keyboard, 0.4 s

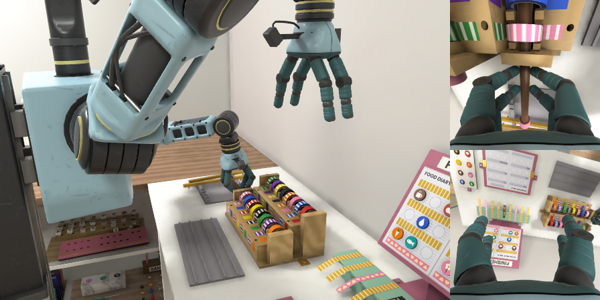R 141 115 605, 0 100 0, -46 0 89, 112, tips 19 -66 131, 19 66 131, -19 66 131, -19 -66 131. L 34 465 1058, 17 98 5, -94 18 -28, 14, tips 18 15 130, 19 -16 130, -19 -15 131, -19 15 131. Base. Camera 532, -1 30 95, 100 3 0

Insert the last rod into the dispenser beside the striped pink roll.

R> d1 s1 L> a10 r28 w34 k1 j4 z6 thumb 0 3 0 index 0 -2 0 middle 0 -3 0 ring 0 4 0
